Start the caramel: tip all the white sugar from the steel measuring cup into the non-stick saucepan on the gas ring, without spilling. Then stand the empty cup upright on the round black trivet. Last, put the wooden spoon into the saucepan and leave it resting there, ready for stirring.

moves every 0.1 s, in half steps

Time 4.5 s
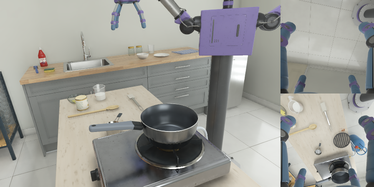C522 R486514524500600500571500430196t500390679i609500679m500609679r391500679 L783515460500600500403500526195t500610679i610500679m500390679r390500679

Rt500501500i499500500m500499500r501500500
R500504494499502499500t500512500i488500500m500488500r512500500
R500512486496506496500
R498522476491512492500t500510499i489500499m500489499r511500499
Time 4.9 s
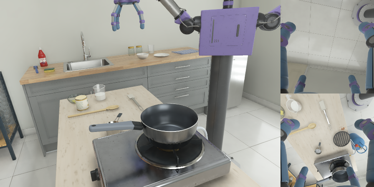C522 R486516522502600498569497428177t500402679i598500679m500598679r402500679 L783515460500600500403500526195t500610679i610500679m500390679r390500679

R498528468487516488500t500506499i490500499m500490499r510500499
R498534459481520485500t500505500i489500500m500489500r511500500
R498536453480524483500t500505500i488500500m500488500r512500500
R498538451480526481500t500507500i487500500m500487500r513500500
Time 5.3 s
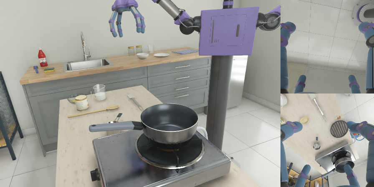C522 R486523513512598485556481419156t500409679i584500679m500584679r416500679 L783514460500600500403500526195t500610679i610500679m500390679r390500679

R499538449480528481500t500508500i488500500m500488500r512500500
R499536449480528481500t500509500i495500500m500495500r505500500
R499536449480528481500t500509500i495500500m500495500r505500500
R499536449480526478500t500509500
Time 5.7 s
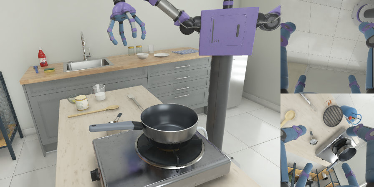C522 R486531501522593469534463414135t500421679i575500679m500575679r425500679 L783515460500600500403500526195t500610679i610500679m500390679r390500679

R499536449480526478500t500498500i498500500m500498500r502500500
R499538449480528481500t500506500i485500499m500485499r515500499
R502538449480528481500t500504500i499500500m500499500r501500500
R502538449480528481500
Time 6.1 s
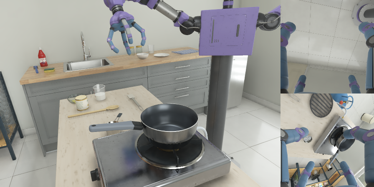C522 R486539490527583452510448415123t500426679i568500679m500568679r432500679 L783515460500600500403500526195t500610679i610500679m500390679r390500679

R503540450480528481500t500502500
R505538452478526479500
R505538452478526479500
R505538455480528481500
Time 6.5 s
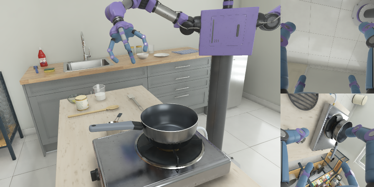C522 R487547479528572436486437424126t500427679i573500679m500573679r427500679 L783515460500600500403500526195t500610679i610500679m500390679r390500679

R505536457480528481500
R506534462478528482500
R506532465478528482500
R506530470478528482500
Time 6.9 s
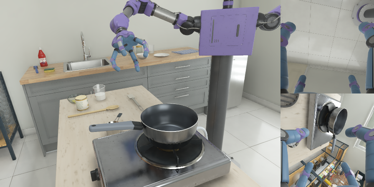C522 R488552471523560423465431436126t500427679i573500679m500573679r427500679 L783515460500600500403500526195t500610679i610500679m500390679r390500679

R508528474478528482500
R507524479480530483500
R505522483481530482500
R505518489480528481500
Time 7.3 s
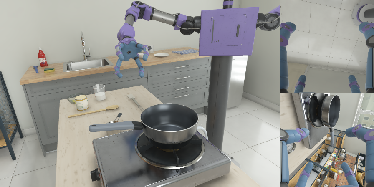C522 R489558466511544411442430458126t500427679i573500679m500573679r427500679 L783515460500600500403500526195t500610679i610500679m500390679r390500679

R503516494481526479500
R499512499484524476500
R496510502484522473500
R492510506485518469500
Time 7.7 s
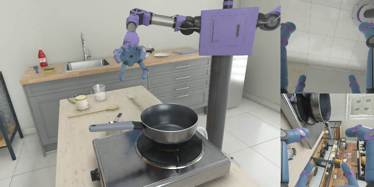C522 R488560466502532405424439478126t500427679i573500679m500573679r427500679 L783515460500600500403500526195t500610679i610500679m500390679r390500679

R487508507487514468500
R485508507485512466500
R483508506484512468500
R480512506484512468500
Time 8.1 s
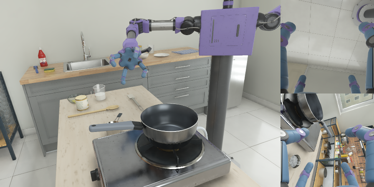C522 R485561467500522402410458491126t500427679i573500679m500573679r427500679 L783514460500600500403500526195t500610679i610500679m500390679r390500679

R480512503484512468500
R479512502485512466500
R479514502485510466500
R480514500487510468500
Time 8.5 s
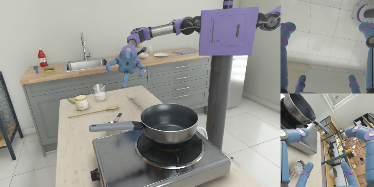C522 R480564467496512401402482501126t500427679i573500679m500573679r427500679 L783515460500600500403500526195t500610679i610500679m500390679r390500679

R480514498487512468500
R480508495489516468500
R483504492494518466500
R486498489496518466500
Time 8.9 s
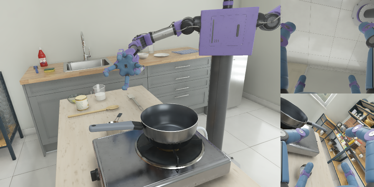C522 R476565466487508401401507513126t500427679i573500679m500573679r427500679 L783515460500600500403500526195t500610679i610500679m500390679r390500679

R487496488501518467500
R487498488505518469500
R490498487508518469500
R488498489509518467500
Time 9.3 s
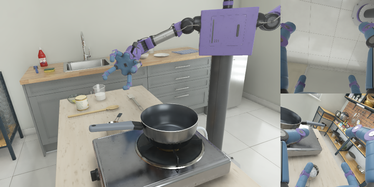C522 R473565464478515403407527525126t500427679i573500679m500573679r427500679 L783515460500600500403500526195t500610679i610500679m500390679r390500679

R487498490511516466500
R483500492512516467500
R479500491512514467500
R476500491512514467500
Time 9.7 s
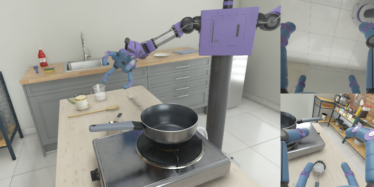C522 R469565462473531409421548539126t500427679i573500679m500573679r427500679 L783515460500600500403500526195t500610679i610500679m500390679r390500679

R474498489511514466500
R479498491509512470500
R486498489509508473500
R491498492507506479500
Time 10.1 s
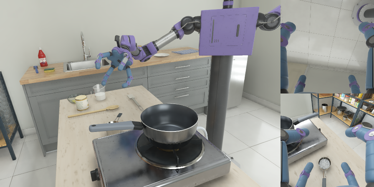C522 R465565460474542413435559547126t500427679i573500679m500573679r427500679 L783515460500600500403500526195t500610679i610500679m500390679r390500679

R496498493504504484500
R498498496503502491500
hold
R500500500
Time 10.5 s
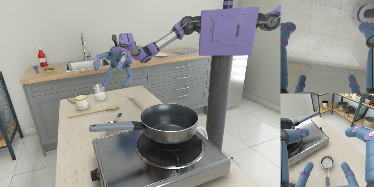C522 R465565459476545414441563550126t500427679i573500679m500573679r427500679 L783515460500600500403500526195t500610679i610500679m500390679r390500679

hold
hold
R498520496
R497544492
R495566485
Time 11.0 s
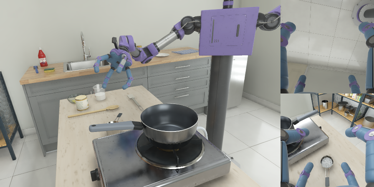C522 R464569459476545414441563550126t500427679i573500679m500573679r427500679 L783515460500600500403500526195t500610679i610500679m500390679r390500679

R497578480
R497586477
R495590479
R495584482
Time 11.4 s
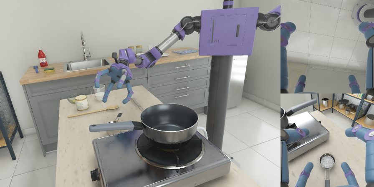C522 R464587454476545414441563550126t500427679i573500679m500573679r427500679 L783515460500600500403500526195t500610679i610500679m500390679r390500679

R495574485
R498556487
R498540490
R498520496
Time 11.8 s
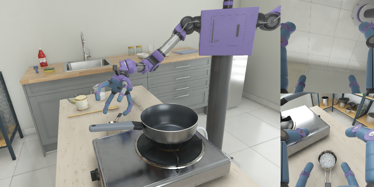C522 R463600451476545414440563550126t500427679i573500679m500573679r427500679 L783515460500600500403500526195t500610679i610500679m500390679r390500679

hold
R500500500
hold
hold
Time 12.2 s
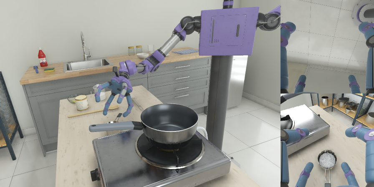C522 R463601451476545414441563550126t500427679i573500679m500573679r427500679 L783515460500600500403500526195t500610679i610500679m500390679r390500679

R498520490
R495540479
R494550475
R492550476
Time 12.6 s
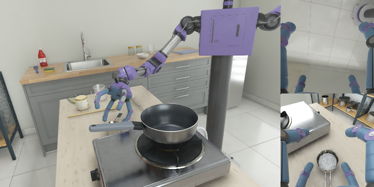C522 R462607447476545414441563550126t500427679i573500679m500573679r427500679 L783515460500600500403500526195t500610679i610500679m500390679r390500679

R492548479
R494540480
R498522490
R500506497
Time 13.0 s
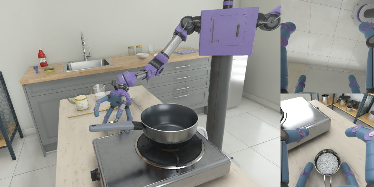C522 R461615444476545414440563550126t500427679i573500679m500573679r427500679 L783515460500600500403500526195t500610679i610500679m500390679r390500679

hold
hold
Rm500487500r513500500
hold
Rm500488500r512500500
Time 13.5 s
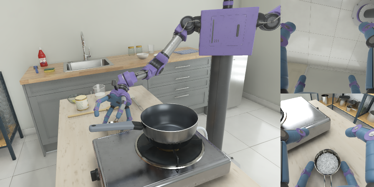C522 R461615444476545414441563550117t500427679i573500679m500564679r436500679 L783515460500600500403500526195t500610679i610500679m500390679r390500679

Rm500489500r511500500
Rm500489500r511500500
Rm499489500r511501500
Rm497488500r512503500
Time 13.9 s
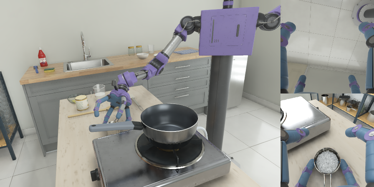C522 R461616444476545414441563550111t500427679i573500679m503558680r442497680 L783515460500600500403500526195t500610679i610500679m500390679r390500679

hold
Rm495490499r510505499
hold
hold
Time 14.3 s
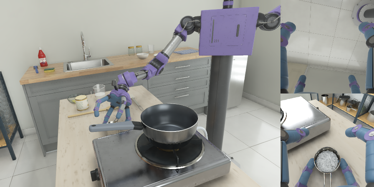C522 R461616444476545414441563550110t500427679i573500679m503557681r443497681 L783515460500600500403500526195t500610679i610500679m500390679r390500679

R500482500
R499464501
R500450503
R502448504
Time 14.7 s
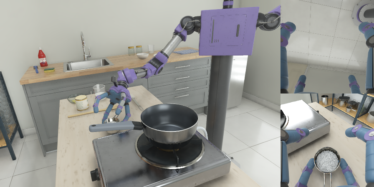C522 R461609444476545414441563550110t500427679i573500679m503557681r443497681 L783515460500600500403500526195t500610679i610500679m500390679r390500679

R503450506
R503456506
R500472503
hold
